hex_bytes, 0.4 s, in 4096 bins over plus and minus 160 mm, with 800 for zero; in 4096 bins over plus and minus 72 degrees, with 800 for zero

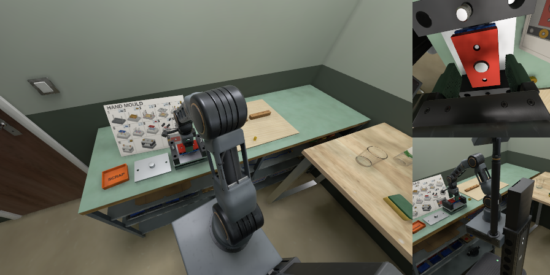R -101 578 474, 0 100 -1, -33 1 94, 74. Base. Head -28 48. Camera 696, 0 74 67, 100 0 0

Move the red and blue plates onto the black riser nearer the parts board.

8047FD92D800800800359800800800800800
